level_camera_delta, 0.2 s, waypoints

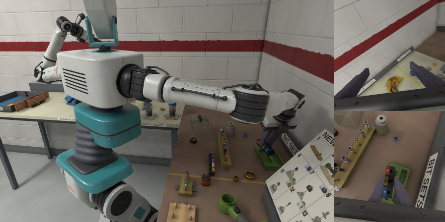R 425 482 777, -3 92 39, 100 0 10, 27. L -406 97 1344, 47 45 76, 75 24 -61, 128. Base. Camera 564, -1 38 92, 100 2 0

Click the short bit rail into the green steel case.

R507517500500515500473 L500500500 B500500500
